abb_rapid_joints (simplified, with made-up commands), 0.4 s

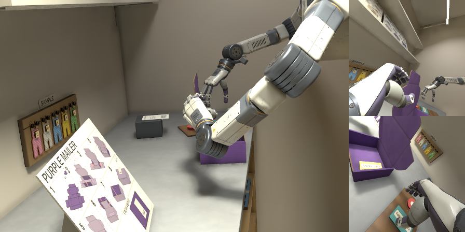R joints 20 71 -42 110 73 -41 -12, 466 -306 931, 0 0 -100, 75 66 0, 76, tips 15 1 124, 21 92 126, 4 93 125, -13 93 122, -28 94 108. L joints 41 59 -87 86 28 66 77, 442 171 1023, -13 -98 -12, -70 18 -69, 37, tips 15 -21 124, 21 -73 125, 4 -73 125, -13 -74 122, -27 -76 109. Torso joints 815. Base. Camera 248 1558 1335, 21 -95 -23, -98 -19 -8
T_ROB_R: MoveAbsJ [20.1,70.7,-42.4,110.0,72.7,-40.8,-12.1], v10, fine, tool0;
T_ROB_R: g_MoveTo 75.9;
T_ROB_R: Set_thumb [15.0,1.4,124.2];
T_ROB_R: Set_index [20.9,91.9,125.6];
T_ROB_R: Set_middle [4.0,92.6,125.3];
T_ROB_R: Set_ring [-12.6,92.6,121.6];
T_ROB_R: Set_little [-27.9,93.7,107.6];
T_ROB_L: MoveAbsJ [41.3,59.3,-86.7,86.2,27.6,66.2,77.5], v10, fine, tool0;
T_ROB_L: g_MoveTo 37.4;
T_ROB_L: Set_thumb [15.3,-21.0,124.1];
T_ROB_L: Set_index [20.5,-73.4,125.4];
T_ROB_L: Set_middle [4.1,-73.5,125.0];
T_ROB_L: Set_ring [-12.6,-73.9,121.6];
T_ROB_L: Set_little [-27.4,-76.3,109.2];
Set_torso [814.9];
Set_base [0.0,0.0,0.0];

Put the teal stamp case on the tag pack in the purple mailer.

T_ROB_R: MoveAbsJ [17.8,68.2,-41.3,101.3,64.4,-36.8,-0.5], v200, fine, tool0;
T_ROB_R: g_MoveTo 76.2;
T_ROB_R: Set_thumb [15.1,0.9,124.2];
T_ROB_R: Set_index [20.9,92.1,125.6];
T_ROB_R: Set_middle [3.9,92.4,125.3];
T_ROB_R: Set_ring [-12.6,92.8,121.6];
T_ROB_R: Set_little [-28.0,94.0,107.7];
T_ROB_L: g_MoveTo 37.7;
T_ROB_L: Set_thumb [15.4,-20.7,124.1];
T_ROB_L: Set_index [20.5,-73.6,125.4];
T_ROB_L: Set_middle [4.1,-73.0,125.0];
T_ROB_L: Set_ring [-12.6,-74.5,121.6];
T_ROB_L: Set_little [-27.1,-76.5,109.4];
